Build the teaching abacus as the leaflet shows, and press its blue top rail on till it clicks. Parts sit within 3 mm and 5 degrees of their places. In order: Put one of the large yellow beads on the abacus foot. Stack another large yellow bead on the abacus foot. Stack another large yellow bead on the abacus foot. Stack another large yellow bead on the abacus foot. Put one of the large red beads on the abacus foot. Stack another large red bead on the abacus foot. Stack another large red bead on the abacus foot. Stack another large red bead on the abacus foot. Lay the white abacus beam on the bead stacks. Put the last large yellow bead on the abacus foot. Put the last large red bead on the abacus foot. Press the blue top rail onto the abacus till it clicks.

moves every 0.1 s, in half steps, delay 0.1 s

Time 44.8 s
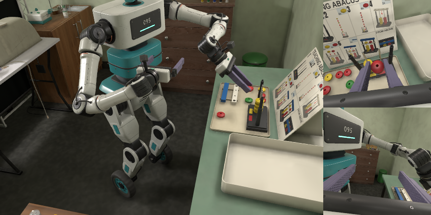C536 R498637528535507594594497466128e411666488 L588670512569567472462501408037e564627603

L554484469
L535496482498500499500
L519500492
hold
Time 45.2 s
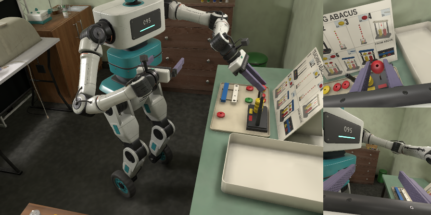C536 R498637528535507594594497466128e411666488 L599665505569567472462500407037e562624598

hold
hold
hold
L500508500
L500516500
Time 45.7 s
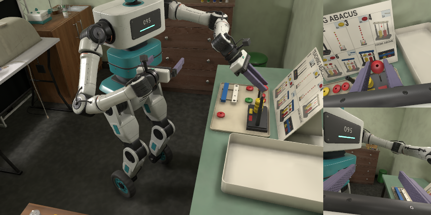C536 R498637528535507594594497466128e411666488 L600665505569567472462500407037e562624598

L500522500
L499526502
L499536502
L500546500e499512502
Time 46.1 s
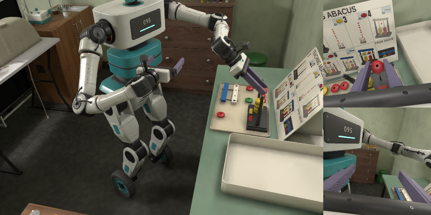C536 R498637528535507594594497466128e411666488 L600670505569567472462500407037e562627598

L500564500e496520499
L500578500e491534498
L500588500
L498586499
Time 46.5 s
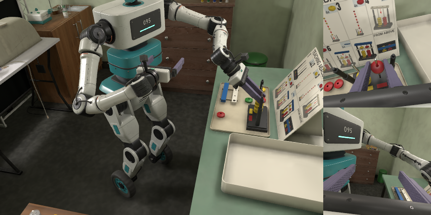C536 R498637528535507594594497466128e411666488 L600683505569567472462500407037e561632598

L498578499
L499568502
L499548502
L500530500500500500510
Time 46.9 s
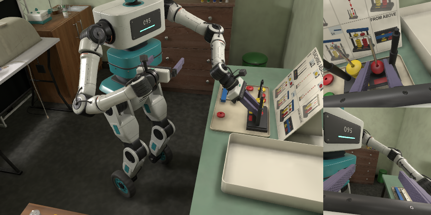C536 R498637528535507594594497466128e411666488 L600700505569567472462500407037e557640597

L500516500500500500508
L500506500
L500502500
hold
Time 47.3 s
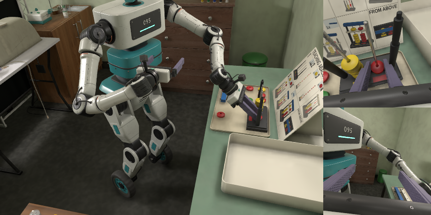C536 R498637528535507594594497466128e411666488 L600705505569567472462500407045e556642597

hold
hold
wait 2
L485494506
L467490515
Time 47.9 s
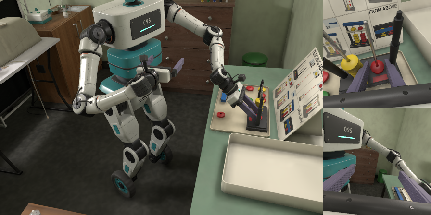C536 R498637528535507594594497466128e411666488 L599705505569567472462500407045e556642597

L443484529
L429480543500502500503
L457482566500510500500
L496488587500520500500
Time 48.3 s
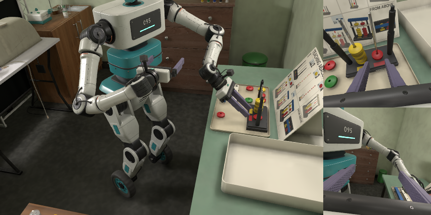C536 R498637528535507594594497466128e411666488 L587701512568567470460500408045e559642602

L525494596500526500500
L539496594498530499500
L546496592498532499500
L546498592498532499500
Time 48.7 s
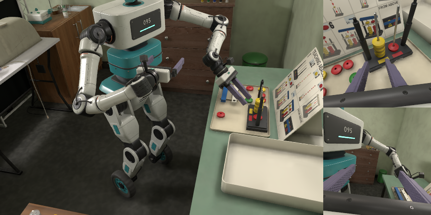C536 R498637528535507594594497466128e411666488 L593699532561566456442499418048e569639629

L545496594500532497500
L545496594500530497500
L543496592498530499500
L543500589500532500500
